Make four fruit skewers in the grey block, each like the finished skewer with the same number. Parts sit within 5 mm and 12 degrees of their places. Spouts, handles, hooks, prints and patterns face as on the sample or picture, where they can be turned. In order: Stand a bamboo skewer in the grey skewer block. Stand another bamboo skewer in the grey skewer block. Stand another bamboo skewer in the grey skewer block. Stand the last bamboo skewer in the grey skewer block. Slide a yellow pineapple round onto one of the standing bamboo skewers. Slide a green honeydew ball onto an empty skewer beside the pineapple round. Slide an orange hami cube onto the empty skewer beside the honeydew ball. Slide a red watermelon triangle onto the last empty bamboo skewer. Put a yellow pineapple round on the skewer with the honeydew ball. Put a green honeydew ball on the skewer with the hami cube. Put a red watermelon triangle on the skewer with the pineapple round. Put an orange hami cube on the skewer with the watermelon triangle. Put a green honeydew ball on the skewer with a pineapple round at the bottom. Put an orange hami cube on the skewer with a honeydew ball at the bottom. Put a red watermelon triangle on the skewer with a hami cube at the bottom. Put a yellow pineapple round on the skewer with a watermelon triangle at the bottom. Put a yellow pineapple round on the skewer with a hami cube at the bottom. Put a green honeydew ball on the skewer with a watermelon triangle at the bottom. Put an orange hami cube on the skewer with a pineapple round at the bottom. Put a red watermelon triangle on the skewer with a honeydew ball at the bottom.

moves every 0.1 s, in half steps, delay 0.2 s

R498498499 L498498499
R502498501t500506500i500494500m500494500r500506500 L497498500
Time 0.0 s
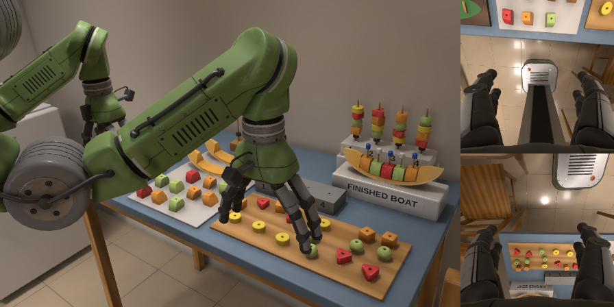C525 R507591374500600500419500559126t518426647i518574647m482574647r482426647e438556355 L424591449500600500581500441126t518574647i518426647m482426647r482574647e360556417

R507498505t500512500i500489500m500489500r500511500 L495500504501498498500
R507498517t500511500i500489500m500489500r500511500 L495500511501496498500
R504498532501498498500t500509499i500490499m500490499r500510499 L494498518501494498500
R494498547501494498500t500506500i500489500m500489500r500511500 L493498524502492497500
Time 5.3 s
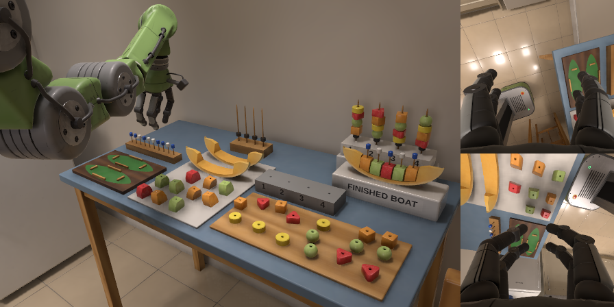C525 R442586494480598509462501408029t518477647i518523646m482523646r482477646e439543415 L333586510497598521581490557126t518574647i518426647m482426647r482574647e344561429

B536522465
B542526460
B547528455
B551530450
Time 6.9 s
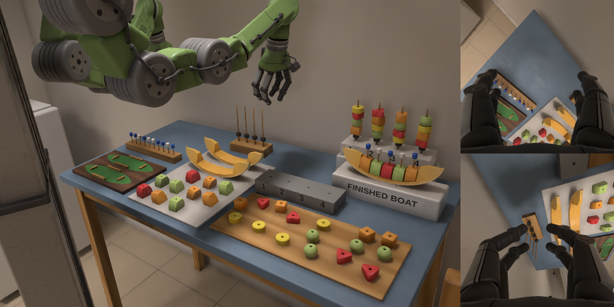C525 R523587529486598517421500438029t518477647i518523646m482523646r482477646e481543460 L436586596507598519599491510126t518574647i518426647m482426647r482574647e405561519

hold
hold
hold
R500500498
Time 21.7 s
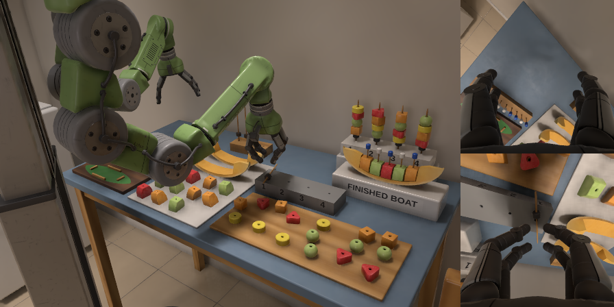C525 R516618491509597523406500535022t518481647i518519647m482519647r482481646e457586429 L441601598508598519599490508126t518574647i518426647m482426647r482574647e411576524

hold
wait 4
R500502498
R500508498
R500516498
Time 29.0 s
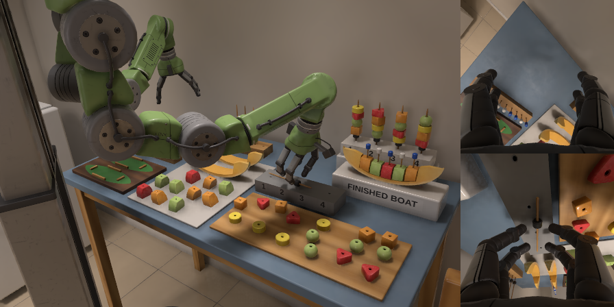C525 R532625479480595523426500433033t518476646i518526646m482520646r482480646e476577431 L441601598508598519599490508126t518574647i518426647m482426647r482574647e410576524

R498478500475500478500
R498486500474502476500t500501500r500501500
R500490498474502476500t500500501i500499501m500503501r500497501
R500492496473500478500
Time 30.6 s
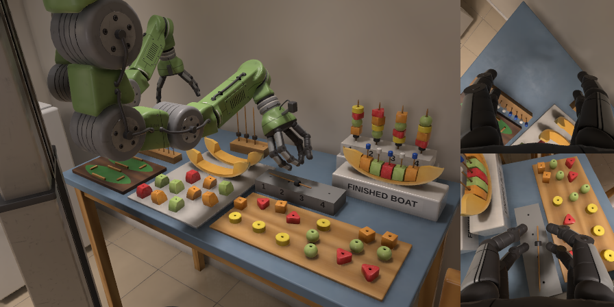C525 R534615476542576450423500436030t518477647i518523647m482523647r482477647e463573444 L441601598508598519599490508126t518574647i518426647m482426647r482574647e411576524

R500504496479502483500
R500504496487500487500
R500502496492500493500
hold
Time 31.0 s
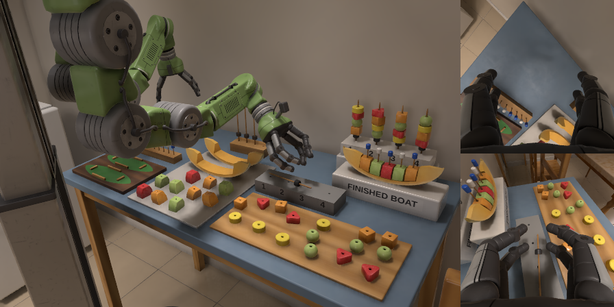C525 R535615475551560438423500436030t518477647i518523647m482523647r482477647e462574448 L441601599508598519599490508126t518574647i518426647m482426647r482574647e411576524

R498500498
hold
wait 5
R498504498
R498508498
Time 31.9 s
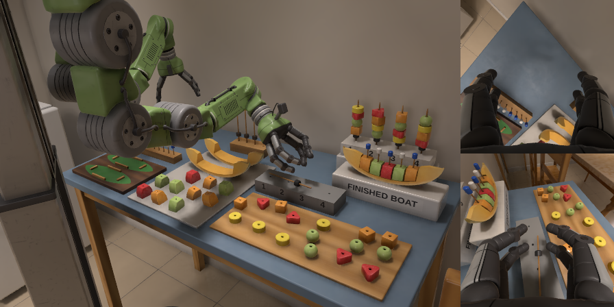C525 R535616475552558437423500436030t518477647i518523647m482523647r482477647e462574449 L441601598508598519599490508126t518574647i518426647m482426647r482574647e410576524

R498516498500498500500
R498524498500496500500
R498532498
R498536496500496500500
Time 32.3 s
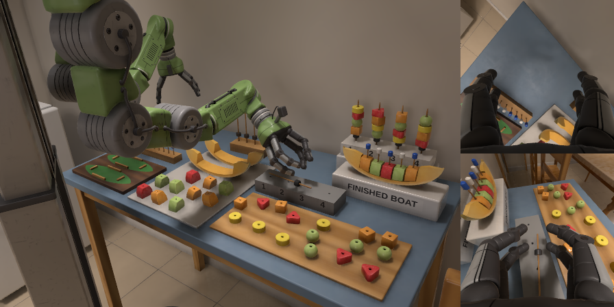C525 R535619475553557437423500436030t518477647i518523647m482523647r482477647e462575449 L441601598508598519599490508126t518574647i518426647m482426647r482574647e411576524

R498534498
R498528498
R498518498
R498510498502500500500
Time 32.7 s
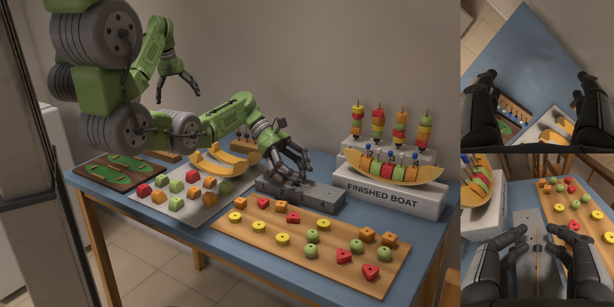C525 R535626475554557438425499434030t518477647i518523647m482523647r482477647e462579448 L441601598508598519599490508126t518574647i518426647m482426647r482574647e411576524

R500504498
hold
hold
Rt500503500i500496500m500497500r500503500
Rt500506500i500494500m500495500r500505500
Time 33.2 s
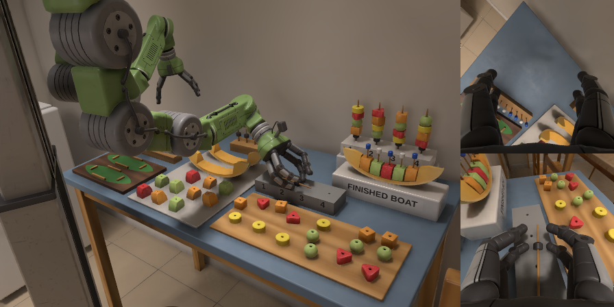C525 R535628475554558439425500434030t518477647i518523647m482523647r482477647e462580448 L441601598508598519599490508126t518574647i518426647m482426647r482574647e411576524

Rm500494500r500505500
Rt500506500i500494500m500494500r500505500
Rm500494500r500505500
Rt500502499i500498499m500497499r500502499
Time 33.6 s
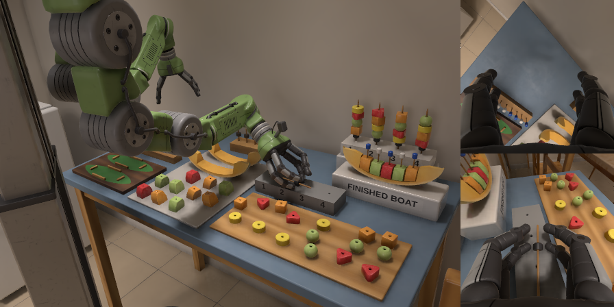C525 R535628475554558439425500434019t518482647i518518647m482521647r482481647e462580448 L441601598508598519599490508126t518574647i518426647m482426647r482574647e411576524

Rt500503499i500496499m500494498r500504499
Rt500501500i500499500m500495499r500502500
Rm500495499
Rm500495500
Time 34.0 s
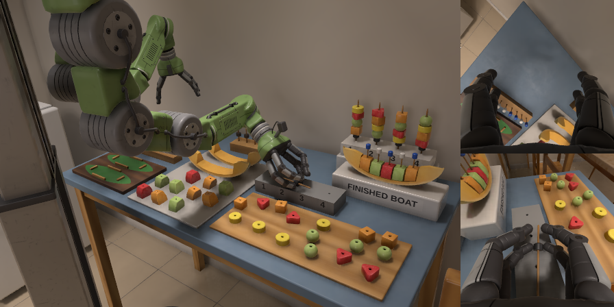C525 R535628475554558438425500434011t518486646i518513646m482518647r482485646e462580448 L441601598508598519599490508126t518574647i518426647m482426647r482574647e411576524

Rm500494499
hold
R498494496m500494499
R498482498m500494499
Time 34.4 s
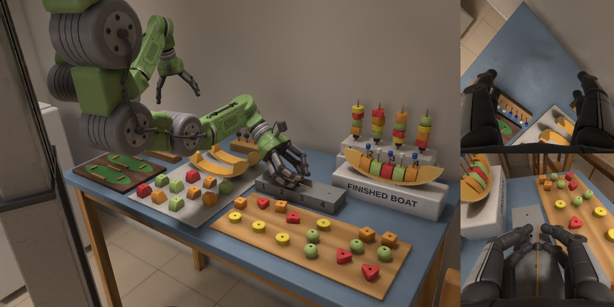C525 R535628475554558439425500434011t518486647i518514647m482516647r482485647e462580448 L441601598508598519599490508126t518574647i518426647m482426647r482574647e411576524

R498464498r500503499
R498452500504500502500
R494456502513502511500r500504499
R492464505521502517500m500495498
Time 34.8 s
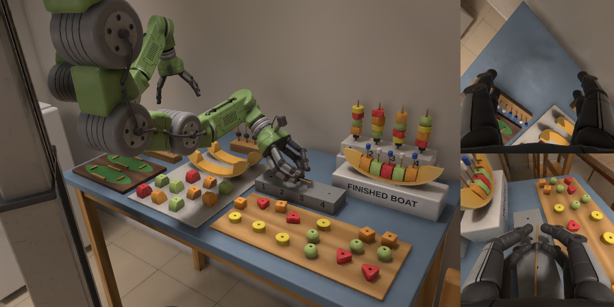C525 R535623475554558439425500434011t518486647i518514647m482514647r482484647e461579448 L441601599508598519599490508126t518574647i518426647m482426647r482574647e411576524

R490476505527502522500r500505499
R492486505528502524500
R492494505528502524500m500496498r500506498
R492498505528502524500
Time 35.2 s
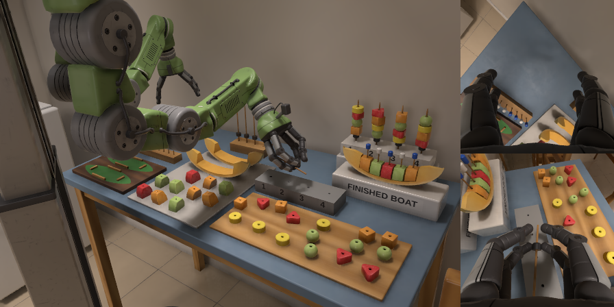C525 R533617477544574450424501435011t518486647i518514647m482514647r482484648e462575445 L441601598508598519599490508126t518574647i518426647m482426647r482574647e410576524

R492500503528504524500r500507498
R490500503528502524500r500507498
R490500505528502524500r500507497
R490502505528502524500m500495498
